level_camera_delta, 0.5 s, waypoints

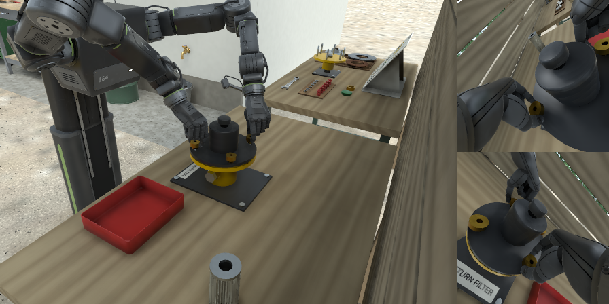R -73 432 774, -1 100 0, 86 0 -51, 11, tips 15 23 104, 13 56 105, 5 37 57, -9 34 52, -17 33 47. L 83 432 815, 0 100 2, -20 -2 98, 11, tips 12 -23 104, 13 -57 105, 6 -36 58, -8 -34 52, -17 -34 47. Base. Camera 572, 2 51 86, 100 -4 0

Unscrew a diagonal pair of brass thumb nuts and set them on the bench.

R498497498501381501489t498514496i502485496m500500497r500500497l500501497 L498496498498382499489t502486496i502516495m500500497r500500498l500500498 B500500500
